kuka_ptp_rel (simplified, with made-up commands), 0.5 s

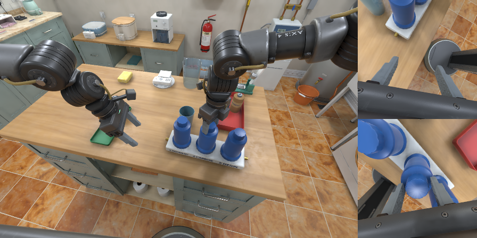R joints 109 10 -111 102 -69 14 133, 498 -80 181, 0 -1 -100, 75 -66 1, 52. L joints 105 48 -104 131 -56 6 91, 428 183 202, 5 -42 -91, -99 -13 0, 74. Torso joints 842. Base. Head 5 49. Camera 128 7 635, 65 6 -75, 9 -100 0

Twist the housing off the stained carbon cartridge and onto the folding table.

R: PTP_REL {A1 -0.70, A2 0.14, A3 1.15, A4 -0.37, A5 -1.42, A6 -0.29, A7 9.59}
R: GRIP(29.6)
L: PTP_REL {A1 0.01, A2 -0.07, A3 0.01, A4 -0.01, A5 -0.01, A6 0.00, A7 0.06}
